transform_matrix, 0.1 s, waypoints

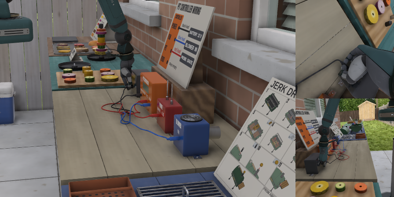R 593 -46 31, -5 -57 -82, 39 74 -54, 0, tips 18 36 106, 19 56 108, 7 45 62. Base. Camera -503 -1612 514, 58 77 -26, 80 -60 1
matrix: -0.920 0.389 -0.052 0.593 0.347 0.745 -0.570 -0.046 -0.183 -0.542 -0.820 0.031; gripper: 0.000; thumb: 0.018 0.036 0.106; index: 0.019 0.056 0.108; middle: 0.007 0.045 0.062
base: 0.000 0.000 0.000

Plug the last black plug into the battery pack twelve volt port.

matrix: -0.919 0.392 -0.047 0.597 0.348 0.747 -0.567 -0.046 -0.187 -0.537 -0.823 0.034; thumb: 0.022 0.055 0.095; index: 0.023 0.038 0.094; middle: 0.007 0.045 0.063
